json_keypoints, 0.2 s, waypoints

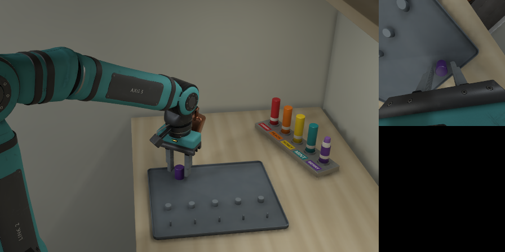R 324 405 32, 0 0 -100, -94 35 0, 41. Camera 486 -692 823, -10 86 -51, 99 12 0
{"arm": {"points": [324.8, 405.2, 151.9, 353.3, 394.8, 31.8, 295.7, 416.0, 32.0]}}

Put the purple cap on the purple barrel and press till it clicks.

{"arm": {"points": [324.7, 404.6, 150.9, 353.4, 394.3, 30.8, 295.7, 415.5, 30.9]}}
